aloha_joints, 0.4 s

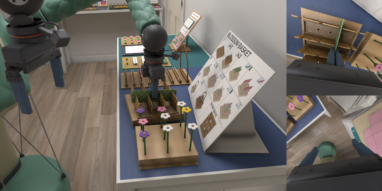R joints -21 131 29 114 126 -77 38, 645 -362 267, 0 0 -100, 0 -100 0, 110. L joints 117 22 -121 94 115 -70 88, 805 18 83, 0 -1 -100, 45 -89 0, 2. Torso joints 487. Camera 984 -756 516, -24 84 -48, 96 26 -3
[2.040, 0.391, -2.105, 1.647, 2.000, -1.218, 1.532, 0.02, -0.362, 2.280, 0.512, 1.998, 2.191, -1.347, 0.668, 1.00, 0.487]

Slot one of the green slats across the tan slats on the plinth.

[2.023, 0.385, -2.116, 1.654, 1.980, -1.202, 1.546, 0.00, -0.362, 2.280, 0.513, 1.996, 2.192, -1.349, 0.667, 1.00, 0.487]
